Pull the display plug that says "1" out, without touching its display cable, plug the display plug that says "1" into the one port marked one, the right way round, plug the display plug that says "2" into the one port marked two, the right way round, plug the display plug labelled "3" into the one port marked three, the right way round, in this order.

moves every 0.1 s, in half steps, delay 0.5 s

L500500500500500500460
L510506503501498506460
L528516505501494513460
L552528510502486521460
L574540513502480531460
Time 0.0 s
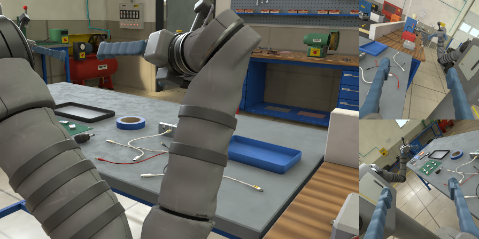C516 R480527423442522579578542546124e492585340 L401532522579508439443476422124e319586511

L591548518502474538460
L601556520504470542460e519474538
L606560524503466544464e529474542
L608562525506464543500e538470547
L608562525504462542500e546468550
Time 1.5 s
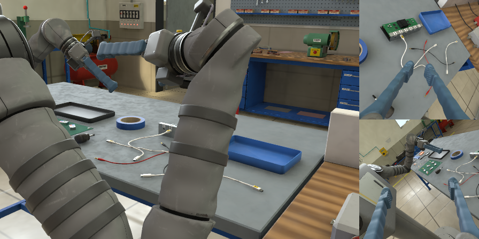C516 R480527423442522579578542546124e492585340 L455563534571570492523466409024e344570534

L595574525514450525500e630408506
L585572526515454523500e627412494
L571566524516458519500e619424481
L552554520512468514500e589448478
L534544514e556466483
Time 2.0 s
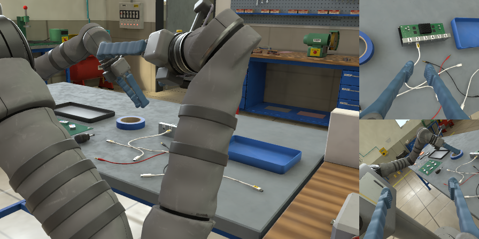C516 R480527423442522579578542546124e492585340 L478579539550585520561483422024e369554541

L519530508503492502500e526482491
hold
hold
hold
L500500500
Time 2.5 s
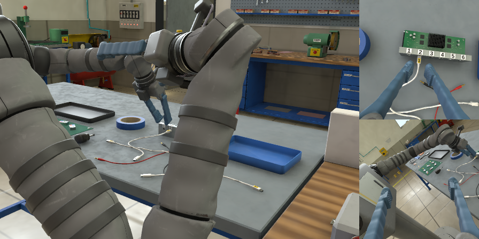C516 R480527423442522579578542546124e492585340 L492592544529587539581499442024e392540538

L500500500500500500494
L501510506
L504528512503498500500e503498500
L506540516e506498499
L505540513e507496497
L503528510e504498498
L502520504e503496500
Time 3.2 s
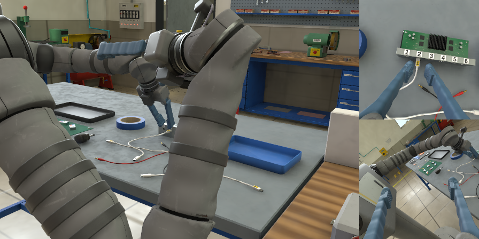C516 R480527423442522579578542546124e492585340 L493594544529587540582499443024e393539538

L502510504e503496500
hold
hold
L500502500500500500482
hold
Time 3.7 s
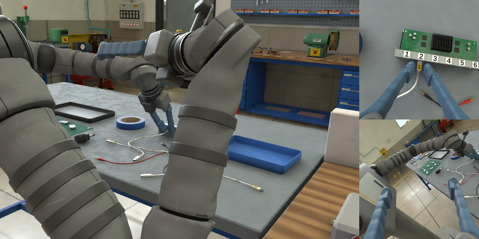C516 R480527423442522579578542546124e492585340 L494602547529586542582500443018e394538537

hold
hold
hold
hold
hold
hold
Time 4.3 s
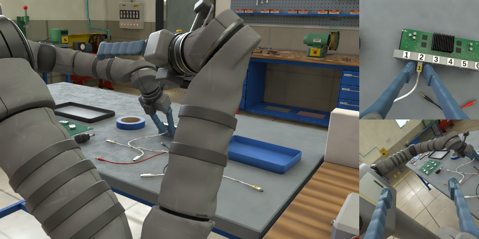C516 R480527423442522579578542546124e492585340 L494603547529586542582500443018e394538537

L496498495
L494498488e498486503
L488498482e497480505
L483498476e495478507
L477500477e489480509
L475500487e485480511
L473500503e481476513
L471500514e477470515
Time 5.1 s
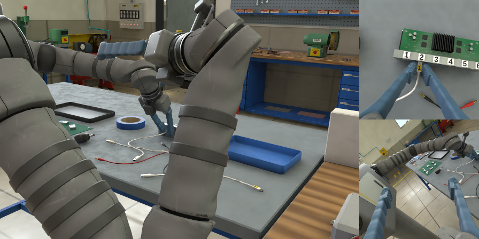C516 R480527423442522579578542546124e492585340 L494603547529586542582500443009e394537538

L475500521e481472513
L483500524e483478510
L492500521
L498500516
L501500508
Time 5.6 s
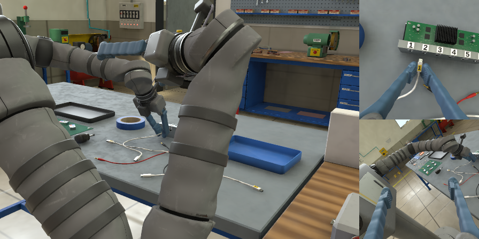C516 R480527423442522579578542546124e492585340 L489602544529586542582500443009e390532540

hold
hold
hold
L502500501
L501500506501498498500
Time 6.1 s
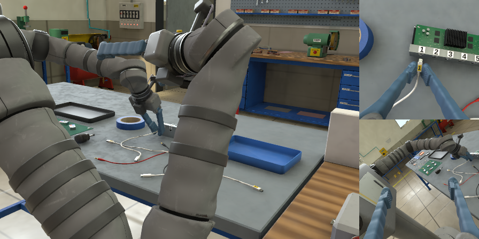C516 R480527423442522579578542546124e492585340 L486603549529586542582500443009e388529542

L503500507
L503500507
L505500506
L507500507501500498500
L507500510
L508500513
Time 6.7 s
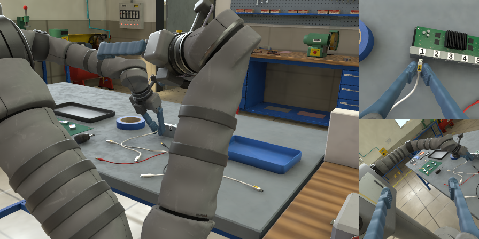C516 R480527423442522579578542546124e492585340 L486603550529586542583500444009e388529542

L508498516
L511498520
L511498520
hold
L506498512
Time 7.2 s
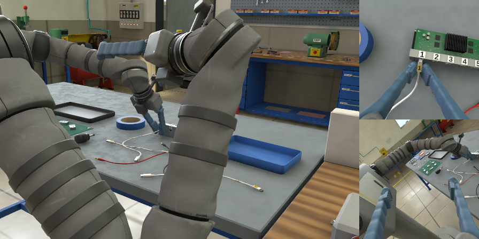C516 R480527422442522579578542546124e492585340 L487603551529586542583499444009e389529541

L504498508
L500500503
L498500499
L498500496
hold
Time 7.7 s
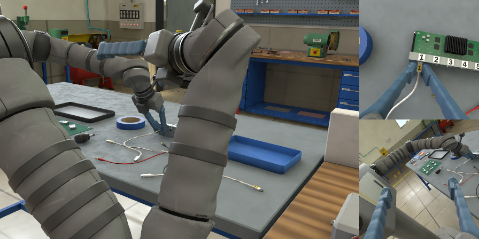C516 R480527422442522579578542546124e492585340 L488603552529586542583499444009e389530541

hold
L500500500
hold
hold
hold
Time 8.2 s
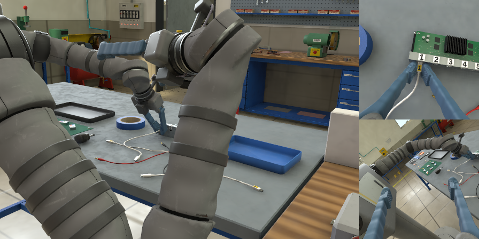C516 R480527423442522579578542546124e492585340 L488603552530585543583499444009e389530541

hold
L500500500500500500510
L500500500500500500505
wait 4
R508506503498500496460 L498492496
R520518509491500489460 L496476492
R541534519481498474460 L492456487500498497508
R558552529472498463500 L490440486494498491500
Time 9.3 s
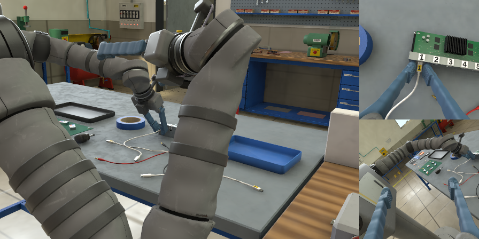C516 R480527423442522579578542546124e492585340 L488603552530585543583499444014e389530541

R575566536465496453460 L490434483485494480500
R587576540459496447460e577368464 L489434480472490463500
R594582540456494444460e578360484 L489440475462486453500
R597584539454492443464e572370512 L485442472455484449500
R600584539453492445500e567388540 L483444468451484448500
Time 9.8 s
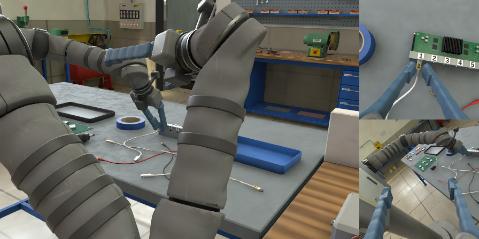C516 R486532426445536575583536544103e498577335 L487596550531585542583497445014e387527542

R601584537452490444500e562412568 L481444465447486450500
R601584537450488445500e555432588 L479446463443488452500
R599584536449486447500 L479448461442490454500
R597582537448484449500 L480450459440492457500
R597582537445484449500 L480450456437496460500
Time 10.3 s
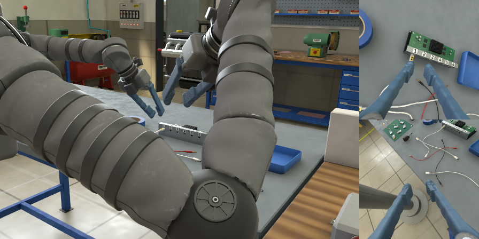C516 R506550434463576553590514541031e515549334 L484583544555580524581457460022e367532547

R595582535444482451500e530428614 L481450455436498462500
R595582535443482452500e522420618 L480452452434500465500
R593582531442482454500e512416629 L484454454436502469500
R594584530441482456500e500426642 L488460457441504476500
R588582525443484460500e486442647 L495470465452504481500
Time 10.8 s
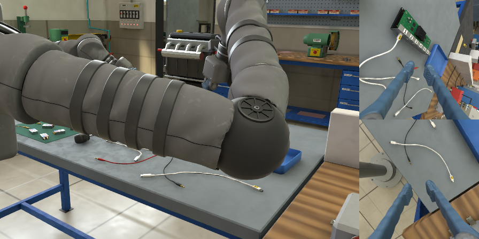C516 R528568442493598516587498550031e525535355 L480571535578562497562422494022e346543546

R578576518447486465500e477460640 L504482471463504486500
R560562513458488473500e474478616 L507492480475504490500
R540548506474492482500e479490578
R522532503e488496541 L502500497
R509518501
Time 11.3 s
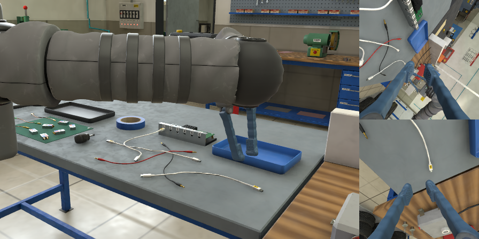C516 R548588449525593473578497562031e527519383 L477562525589537474545416531022e336551542

hold
R499502502
hold
hold
R500520500500500500491
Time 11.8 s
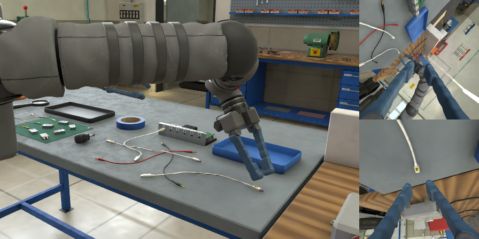C516 R557598450538582457575500566031e523517400 L477561523590530469541418540022e336554541

R498538499
R500546497500502500500
R502538497
R504526498
R504518498500500500500
